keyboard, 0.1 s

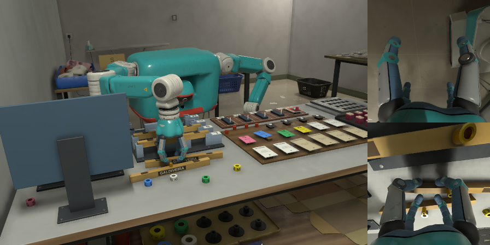R -54 397 834, 0 100 0, 84 0 -55, 39, tips 0 -26 123, 26 0 123, 0 26 123, -26 0 123. L 346 697 1582, 0 100 0, -46 0 -89, 126, tips 0 73 123, 73 0 123, 0 -73 123, -73 0 123. Base. Camera 1241, -1 33 94, 100 4 0

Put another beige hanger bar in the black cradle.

R> a1 f1 x14 thumb 0 4 0 index -5 0 0 middle 0 -4 0 ring 4 0 0
